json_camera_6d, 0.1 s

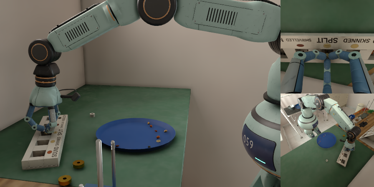R -298 118 857, -8 96 26, -33 22 -92, 8, tips 0 -12 132, 11 6 133, -10 6 132. Base. Camera 363, 0 -97 -25
{"arm": {"position": [-0.298, 0.118, 0.857], "rotation": [0.940, 0.162, -0.299, -0.329, 0.217, -0.919], "gripper": 0.008, "thumb": [0.000, -0.012, 0.132], "index": [0.011, 0.006, 0.133], "middle": [-0.010, 0.006, 0.132]}, "base": [0.000, 0.000, 0.000]}

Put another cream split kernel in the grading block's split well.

{"arm": {"position": [-0.277, 0.107, 0.860], "rotation": [0.921, 0.171, -0.351, -0.383, 0.214, -0.899], "gripper": 0.016, "thumb": [0.000, -0.015, 0.132], "index": [0.014, 0.008, 0.133], "middle": [-0.014, 0.008, 0.133]}, "base": [0.000, 0.000, 0.000]}
